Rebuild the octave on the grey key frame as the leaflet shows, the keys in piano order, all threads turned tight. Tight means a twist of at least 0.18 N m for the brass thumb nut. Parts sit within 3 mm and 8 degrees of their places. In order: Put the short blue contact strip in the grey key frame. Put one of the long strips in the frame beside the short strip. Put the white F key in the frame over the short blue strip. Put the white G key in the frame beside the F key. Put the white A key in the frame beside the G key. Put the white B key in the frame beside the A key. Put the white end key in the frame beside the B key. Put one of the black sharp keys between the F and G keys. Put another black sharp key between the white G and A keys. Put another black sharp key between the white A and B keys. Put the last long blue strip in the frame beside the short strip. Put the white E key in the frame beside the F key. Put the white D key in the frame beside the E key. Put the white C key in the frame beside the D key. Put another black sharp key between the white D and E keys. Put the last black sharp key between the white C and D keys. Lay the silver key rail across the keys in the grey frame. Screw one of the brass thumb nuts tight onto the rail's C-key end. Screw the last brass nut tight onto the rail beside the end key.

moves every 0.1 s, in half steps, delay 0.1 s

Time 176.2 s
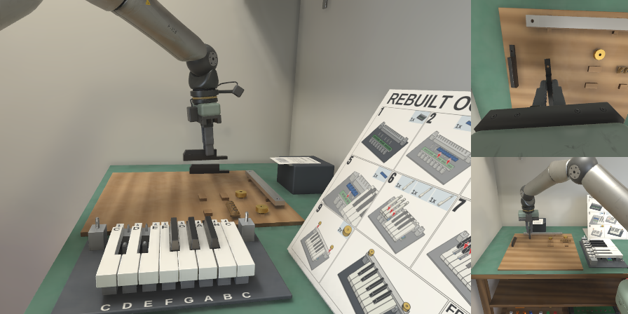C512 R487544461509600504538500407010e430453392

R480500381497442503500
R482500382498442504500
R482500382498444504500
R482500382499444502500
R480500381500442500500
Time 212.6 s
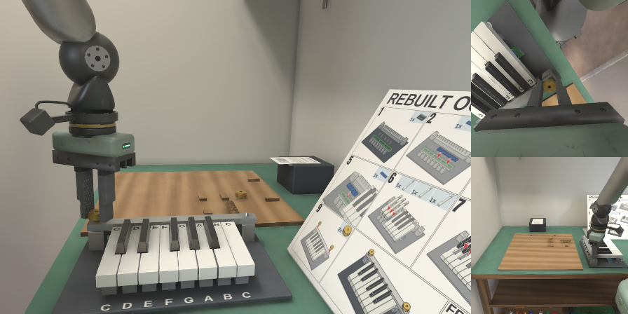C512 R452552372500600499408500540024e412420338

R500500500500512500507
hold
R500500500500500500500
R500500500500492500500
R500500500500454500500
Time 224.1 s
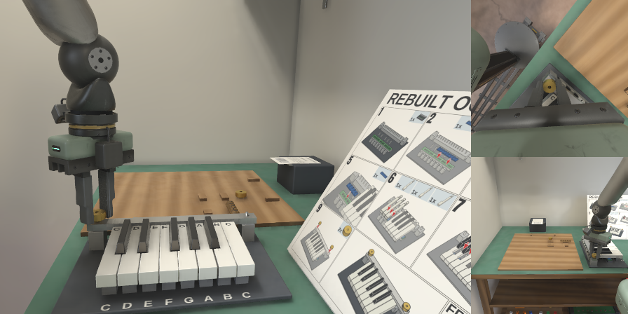C512 R452553372500600500568500573023e415420336

R500500500500608500500
R500500500500608500500
R500500500500608500500
R500500500500608500500
R500500500500606500500
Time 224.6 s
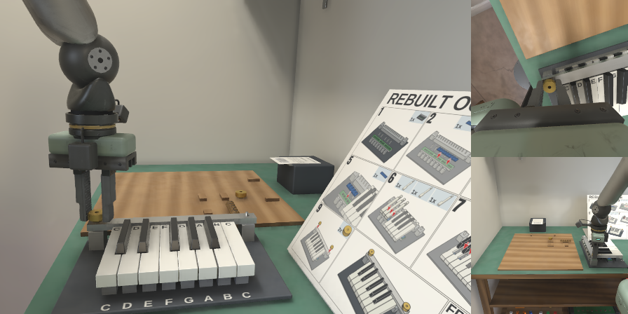C512 R452553372500600500598500478023e414420337

R500500500500608500500e503500499
R500500500500608500500
R500500500500608500500
R500500500500608500500
R500500500498608499500
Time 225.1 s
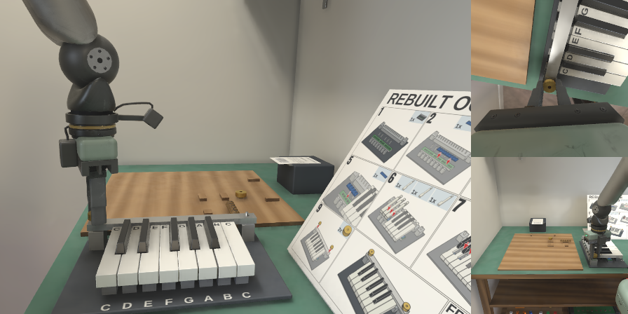C512 R452553372500600500541500409023e414420337

R500500500498608499500
R500500500500608500500
R500500500500608500500
R500500500500608500500
R500500500500606500500
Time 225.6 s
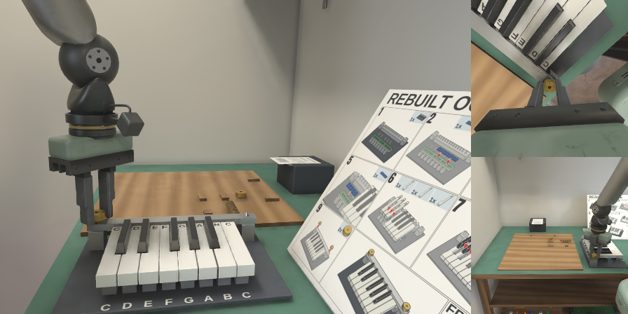C512 R452553372500600500442500419023e413420338

R500500500500606500500
R500500500500608500500
R500500500500608500500
R500500500500602500500
R500500500500574500500
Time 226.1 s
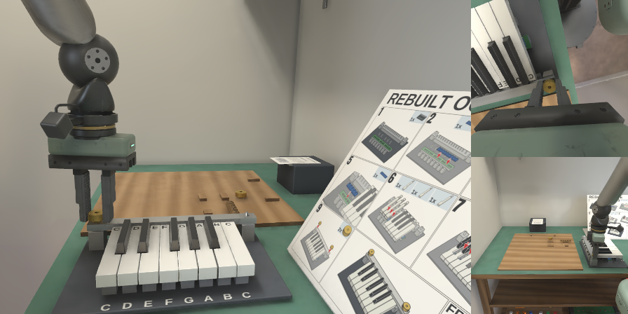C512 R452553372500600500400500509023e412420339

R500500500500540500510
R500500500500516500508
hold
hold
R500500500500492500500
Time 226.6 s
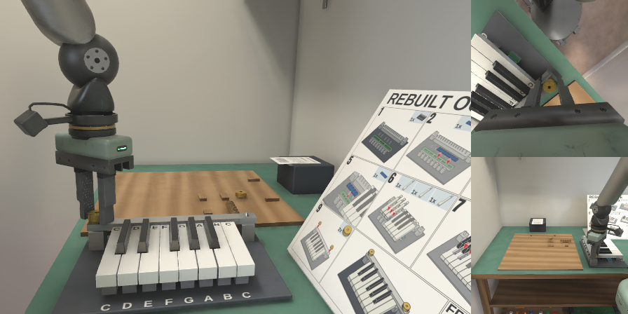C512 R452553372500600500411500545031e412420340

R500500500500454500500e507500494
R500500500500414500500
R500500500500396500500
R499500502500392500500
R500500500500392500500
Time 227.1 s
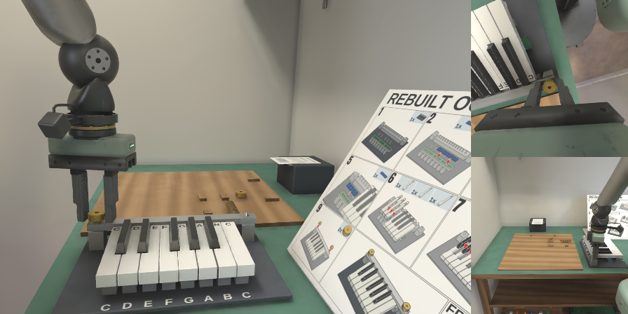C512 R452553372500600500400500491031e413420339

R501500498500392500500
R500500500500392500500
R500500500500394500500
R500500500499394502500
R500500500499392502500
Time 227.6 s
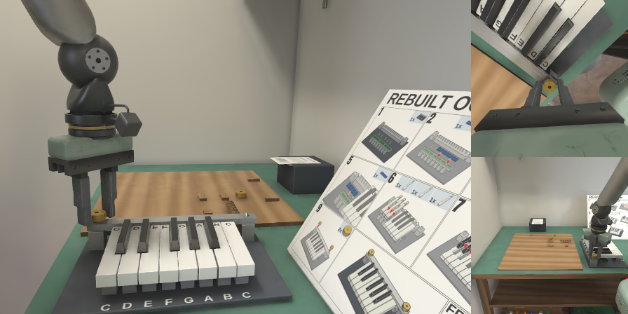C512 R452553372500600500466500406031e414420338

R500500500500392500500
R500500500500392500500
R500500500500392500500
R500500500500392500500
R500500500500392500500
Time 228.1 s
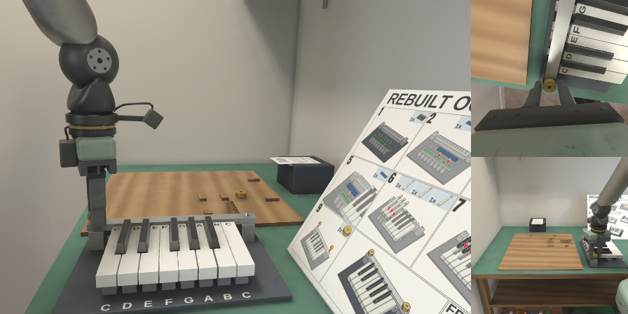C512 R452553372500600500556500417031e414420337

R500500500500394500500
R500500500500392500500e508502490
R500500500500392500500
R501500498500394500500
R500500500500392500500
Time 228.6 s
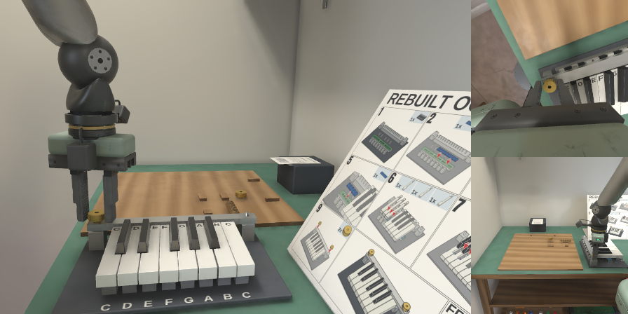C512 R452553372500600500600500506031e415420336

R500500500500392500500
R500500500500392500500
R500500500500392500500
R500500500500392500500
R500500500500394500500
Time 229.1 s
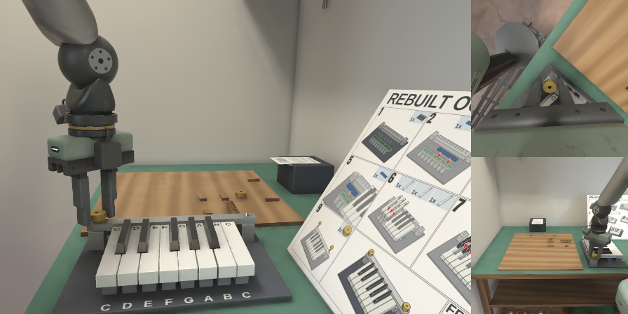C512 R452553372500600500545500589031e416420335

R500500500500400500500
R500500500500426500500
R500500500500458500500
R500500500500482500500
hold
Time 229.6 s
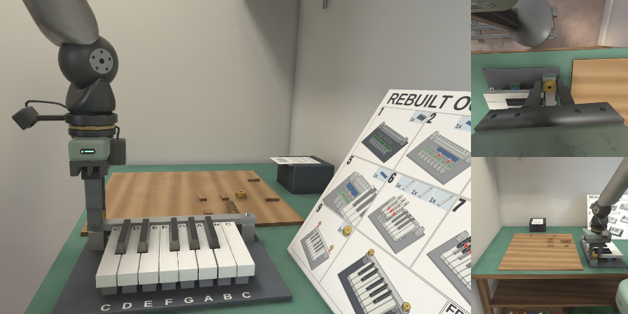C512 R452553372500600500470500595031e417420334

hold
R500500500500502500469
hold
R500500500
hold
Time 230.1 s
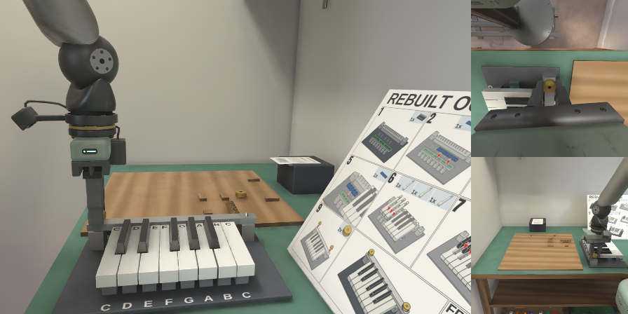C512 R452553372500600500469500595023e417420334

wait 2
R500500500500546500500
R500500500500592500500
R500500500500606500500
R500500500500608500500
R500500500500608500500
